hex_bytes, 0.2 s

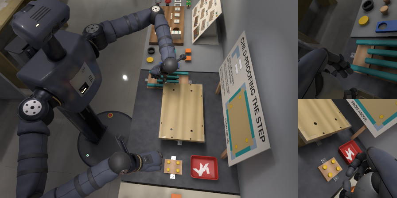R -48 834 202, 0 100 0, 95 0 31, 1, tips 17 35 106, 19 58 108, 6 44 74, -10 40 66, -22 39 60. L 8 885 688, 5 100 -5, 62 -7 -78, 27, tips 15 -26 125, 24 -68 125, 7 -68 125, -10 -41 66, -21 -39 60. Base. Camera 1035, -6 85 53, 100 7 0

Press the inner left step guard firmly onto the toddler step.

800800800800800800FE38008008008008008008008008008008008008008008007FA7F284181C7F37FEB76800800800800800800800800800800800800800800800800800800
